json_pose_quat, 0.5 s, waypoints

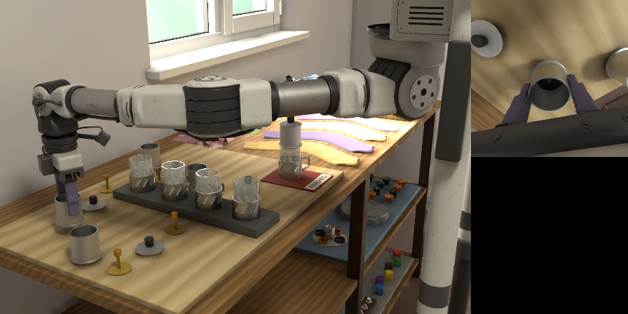R 820 298 77, 0 0 -100, -91 42 -1, 52. Base. Camera -30 996 540, 50 -80 -33, -85 -53 -2
{"arm": {"position": [0.820, 0.298, 0.077], "rotation": [0.001, -0.539, 0.842, -0.003], "gripper": 0.052}, "base": [0.000, 0.000, 0.000]}

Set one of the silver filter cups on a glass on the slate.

{"arm": {"position": [0.805, 0.130, 0.180], "rotation": [-0.001, -0.539, 0.842, 0.000], "gripper": 0.046}}
